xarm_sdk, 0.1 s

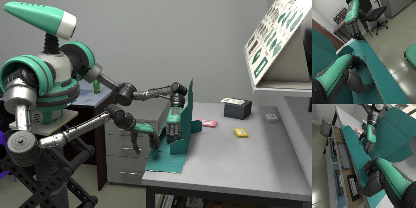R 479 -108 45, 11 10 -99, 63 76 15, 49, tips 15 13 124, 21 80 126, 4 75 124, -13 73 121, -32 82 110. L 547 69 21, -2 -1 -100, -7 100 -1, 58, tips 15 -8 124, 20 -83 125, 3 -81 125, -12 -86 121, -28 -88 109. Base. Camera 850 -1334 636, -24 92 -30, 97 25 -1
right.set_servo_cartesian([478.9, -108.4, 45.4, 171.3, 1.2, 139.9])
right.set_gripper_position(436)
right.move_thumb(14.6, 13.5, 124.4)
right.move_index(21.1, 80.2, 125.5)
right.move_middle(4.5, 75.1, 124.5)
right.move_ring(-12.7, 72.5, 120.8)
right.move_little(-32.4, 82.4, 109.5)
left.set_servo_cartesian([547.4, 69.1, 21.3, -179.3, -1.3, -176.3])
left.set_gripper_position(518)
left.move_thumb(15.2, -8.4, 124.1)
left.move_index(20.4, -83.0, 125.1)
left.move_middle(3.3, -80.7, 124.6)
left.move_ring(-12.5, -86.0, 121.3)
left.move_little(-27.6, -87.9, 109.1)
base.move(0.0, 0.0, 0.0)

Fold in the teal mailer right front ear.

right.set_servo_cartesian([471.6, -74.5, 39.1, 171.9, 0.4, 136.9])
right.set_gripper_position(461)
right.move_thumb(14.7, 13.3, 124.4)
right.move_middle(3.4, 82.1, 125.5)
right.move_ring(-13.7, 89.5, 121.8)
right.move_little(-27.2, 82.9, 109.5)
left.set_servo_cartesian([545.3, 69.0, 7.8, -180.7, -2.5, -176.7])
left.set_gripper_position(586)
left.move_thumb(15.3, -7.4, 124.5)
left.move_index(21.1, -86.2, 125.3)
left.move_middle(5.3, -94.7, 126.6)
left.move_ring(-12.5, -85.9, 121.3)
left.move_little(-27.7, -87.9, 109.1)
base.move(-0.1, 0.1, 0.0)
